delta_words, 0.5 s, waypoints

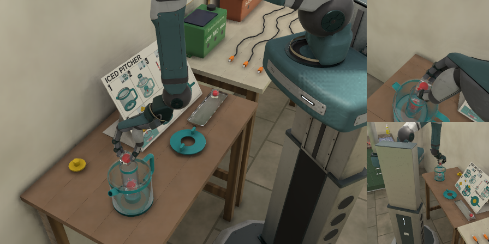R -160 769 749, -18 92 -35, -89 0 45, 25, tips 15 28 124, 21 68 125, 4 67 125. Base. Camera 974, 0 65 76, 100 0 0

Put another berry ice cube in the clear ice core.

R right 3 down 14 near 2 tipaway 0 close 15t501513497i500492498m500495498 B500500500
